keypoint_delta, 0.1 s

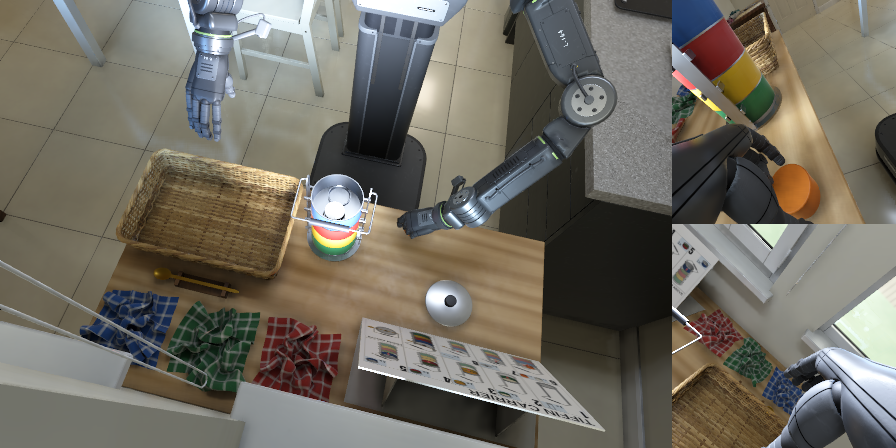R -177 672 528, 0 100 0, -22 0 -98, 81, tips 13 -10 103, 18 89 104, 3 90 105, -11 90 102, -24 88 86. L 244 1037 482, 8 98 18, 100 -9 4, 40, tips 12 -3 105, 13 -75 105, 5 -36 62, -9 -34 55, -18 -33 50. Base. Camera 1069, 4 91 42, 100 -4 0

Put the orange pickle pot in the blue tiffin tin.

R500500500500500500500500500 L500500500496501500505500500t500498500i500505500m500500500r500500500l500500499 B500500500
